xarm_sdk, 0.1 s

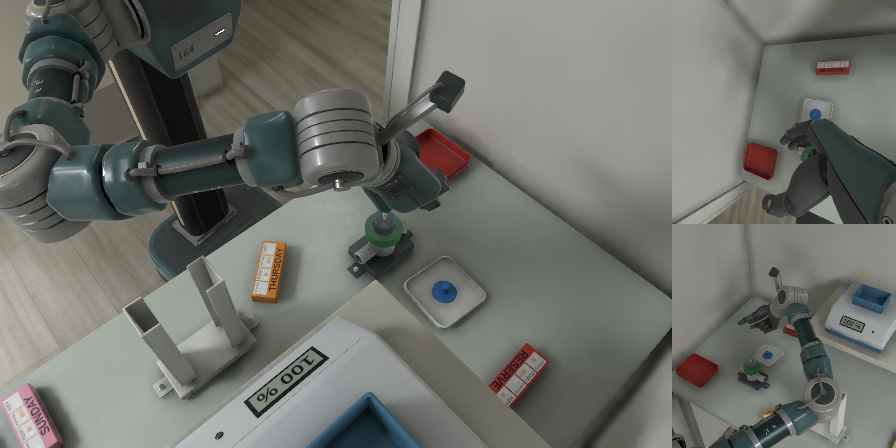R 579 -9 260, -46 77 -44, 71 2 -71, 73, tips 15 3 124, 24 91 126, 6 91 125, -10 40 66, -21 39 59. Camera 800 -410 738, -38 43 -82, 75 66 -1
arm.set_servo_cartesian([578.6, -8.7, 259.7, -121.8, -33.5, 49.7])
arm.set_gripper_position(644)
arm.move_thumb(15.1, 3.2, 124.2)
arm.move_index(23.6, 90.9, 125.7)
arm.move_middle(6.0, 90.9, 125.3)
arm.move_ring(-9.9, 40.3, 65.9)
arm.move_little(-21.5, 39.4, 59.1)

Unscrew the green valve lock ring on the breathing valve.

arm.set_servo_cartesian([584.4, -5.8, 238.3, -124.6, -18.8, 41.4])
arm.set_gripper_position(647)
arm.move_thumb(15.2, 2.9, 124.1)
arm.move_index(23.6, 91.0, 125.7)
arm.move_middle(6.0, 91.0, 125.4)
arm.move_ring(-10.0, 40.4, 65.6)
arm.move_little(-20.9, 39.2, 58.4)
